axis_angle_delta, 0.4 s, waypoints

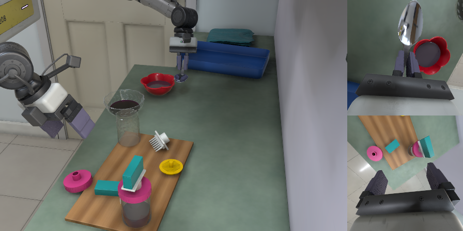R 407 -385 247, 42 21 -88, 87 -37 33, 94. L 538 261 105, 3 -42 -91, -100 -7 0, 10. Base. Camera 745 -1005 690, -16 84 -53, 98 18 -1

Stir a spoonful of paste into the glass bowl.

right position: 0.0 0.0 0.0; rotation: -0.87 0.33 -0.37 0.1
left position: -7.1 3.2 -1.2; rotation: -0.01 0.00 -1.00 18.5; gripper: 0.0
base: 0.0 0.0 0.0
